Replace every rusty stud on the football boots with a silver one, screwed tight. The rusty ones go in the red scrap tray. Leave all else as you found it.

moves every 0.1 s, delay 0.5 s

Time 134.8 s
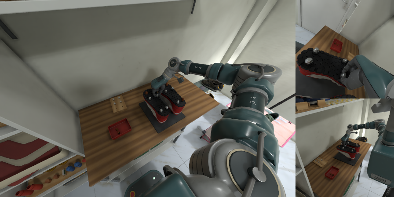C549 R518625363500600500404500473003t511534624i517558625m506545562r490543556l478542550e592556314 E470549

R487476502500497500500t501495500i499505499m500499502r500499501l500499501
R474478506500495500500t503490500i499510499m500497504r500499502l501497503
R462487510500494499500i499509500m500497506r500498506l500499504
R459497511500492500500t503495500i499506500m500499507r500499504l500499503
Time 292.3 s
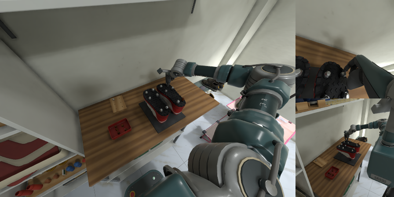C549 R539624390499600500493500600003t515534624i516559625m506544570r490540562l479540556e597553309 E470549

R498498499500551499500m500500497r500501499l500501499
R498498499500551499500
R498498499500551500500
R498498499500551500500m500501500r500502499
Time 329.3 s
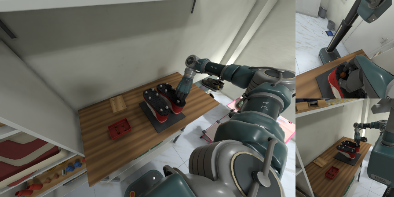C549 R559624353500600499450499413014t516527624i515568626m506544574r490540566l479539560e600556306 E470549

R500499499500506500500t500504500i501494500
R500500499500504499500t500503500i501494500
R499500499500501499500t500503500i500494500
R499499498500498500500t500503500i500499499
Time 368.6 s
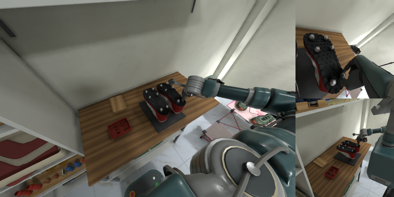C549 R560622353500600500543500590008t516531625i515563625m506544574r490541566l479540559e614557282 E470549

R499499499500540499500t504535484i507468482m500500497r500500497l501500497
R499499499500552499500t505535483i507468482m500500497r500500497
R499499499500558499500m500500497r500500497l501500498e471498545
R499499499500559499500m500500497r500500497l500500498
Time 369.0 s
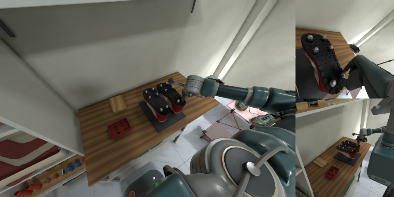C549 R560622353500600500548500588006t515531624i516559626m506544574r490541566l479540559e614557283 E470549

R499498499500559500500m500500497r500500497l500500498
R499498499500560500500
R499498499500560500500m500500497r500501497l500501498e482498520
R499498500500560500500
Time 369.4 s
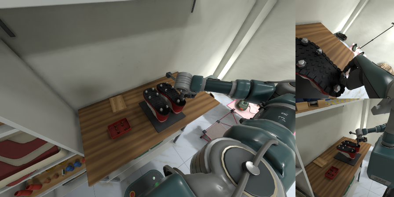C549 R560623353499600500585501552003t514533624i516558625m507544570r490541562l479540556e607558297 E470549

R499498500500560500500t508534484m500500497l500501498
R499498500500560500500
R499498500500560500500m500501498r499501499l500501499
R499498500501560501500
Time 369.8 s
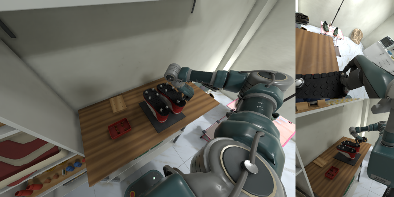C549 R560624353500600500596500473003t513534624i516558625m507544567r490540559l479540554e597559310 E470549

R499498500501560501500
R500498500501560500500i507468483r500501499
R500499500501560500500
R500499500501558500500
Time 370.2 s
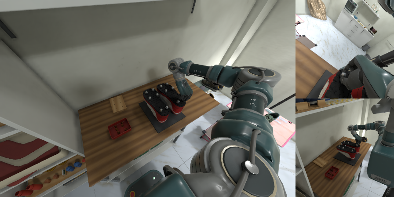C549 R560624353501600500545499411003t513534624i516559625m507544564r490541557l478541551e593559313 E470549

R500499500501552501500
R500499500501543501500e521497469
R500499499502533501500t508535483
R500499500501524500500
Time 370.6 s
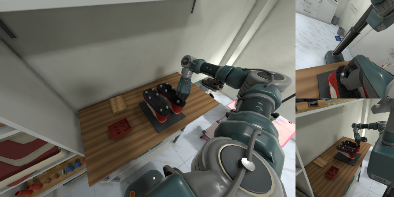C549 R559624353501600499464500407003t513534624i516558625m507545563r490542556l478542551e598559308 E470549

R500499500501518500500
R500499500501515500500t512534483i506469483
R500499500501512500500
R500499500501510500500
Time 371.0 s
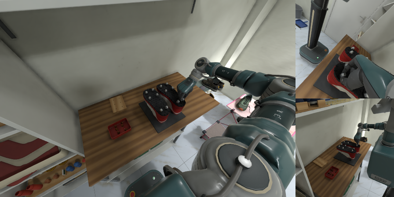C549 R559624353501600499412500453003t512534624i516558625m507545563r490543556l478542551e607557296 E470549

R500499500501508500500
R500499500501507500500t514534483
R500499500500506500500
R500499500500505500500
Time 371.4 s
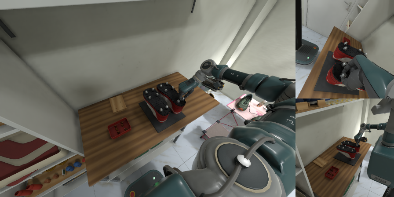C549 R559623353500600499402500479003t510534624i516558625m507545563r490543556l478542551e611556289 E470549

R500499500501505500500
R500499500501504500500t516534483
R500499500501504500500
R500499500500504499500
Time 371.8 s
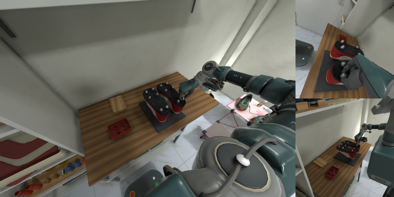C549 R559623353500600500400500491002t510535623i517558625m507545563r490543556l478542551e612555287 E470549

R500499499500504499500
R500499500501503500500t516535483i505469484
R500499499501502500500
Rt517535482
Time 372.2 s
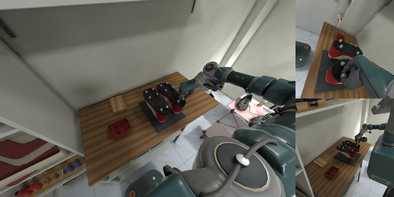C549 R559623353500600500400500497002t510535623i517558625m507545563r490543556l478542551e613555285 E470549

hold
hold
R500499499500503500500
R500499499500505500500
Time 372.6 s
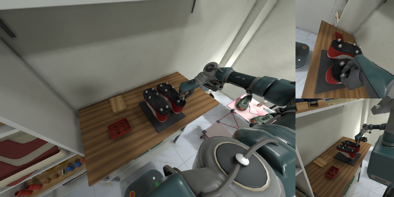C549 R559623353500600499400500502003t511534624i517558625m507545563r490543556l478542551e613554284 E470549

R500499499500505500500
R500499500500504500500t518535482i506470484
hold
hold
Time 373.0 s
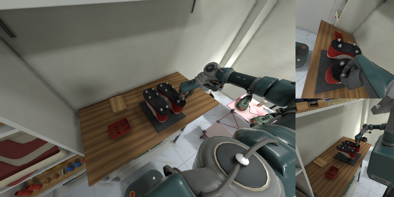C549 R559623353500600500400500502003t512534624i517559625m507545562r490543556l478542551e613554284 E470549

R500499499501498500500t515528488i504476489
R500498499501494500500t506510497i501492497
R500498500500493500500t500499500i500501500
R499496500500495499500t500499500i500501500
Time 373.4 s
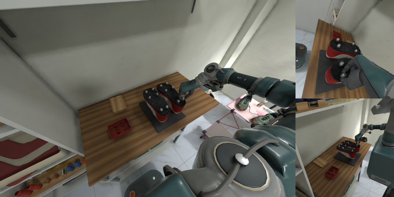C549 R559623353500600499400500507003t511534624i517559625m507545562r490543556l478542551e614554283 E470549

R499489499t500498500i500501500
R500480499t500498500i500501500
R506470503500500500500t501494500i500504500m500500502r500499501l500499501
R512465509t502489500i499511500m500498506r500499502
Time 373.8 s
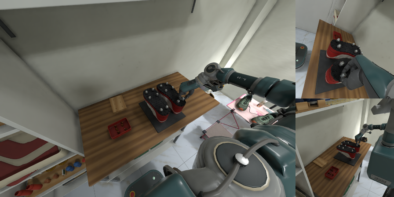C549 R560623353500600500400500504004t511534624i516560625m507545562r490543556l478542551e613554284 E470549

R523468519t503486500i499515500m500498507r500500505l501498505
R532474527t502488501i499512500m500499507r500499504l501499504
R537478531m499500505r500499507l501498504
R537479531t501497500m499500504l500499504
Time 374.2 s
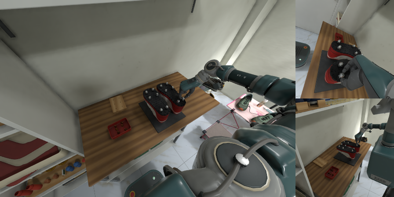C549 R560619354500600500400500499007t511532624i516562625m507545562r490543556l478542551e613554284 E470549

R533482527r500499503l500500504
R528485523m500500501r500500502l500500502
R521488517
R514491511r500500501
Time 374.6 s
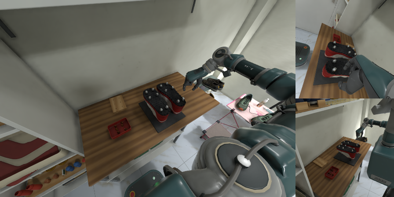C549 R568607361500600500400500499028t514518624i515577626m507543570r490542560l479540555e612554287 E470549

R507495505
hold
hold
hold
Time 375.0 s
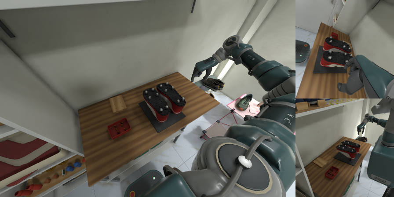C549 R582600372500600500400500499032t515515624i515579626m506543574r490540565l478539559e607556296 E470549

hold
hold
hold
hold
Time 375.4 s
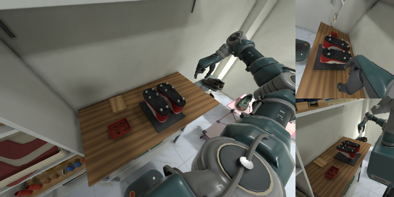C549 R586597376500600500400500499032t515515624i515579626m506543574r490540566l478539559e604556300 E470549

hold
hold
hold
hold
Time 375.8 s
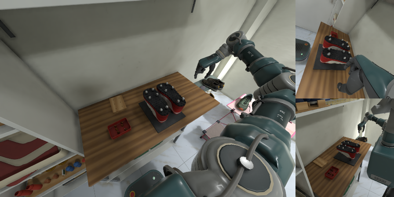C549 R586598376500600500400500499032t515515624i515579626m506543574r490540566l478539559e604556300 E470549

hold
hold
hold
hold
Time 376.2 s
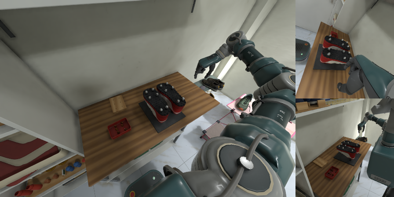C549 R586598376500600500400500499032t515515624i515579626m506543574r490540566l478539559e604556300 E470549

done
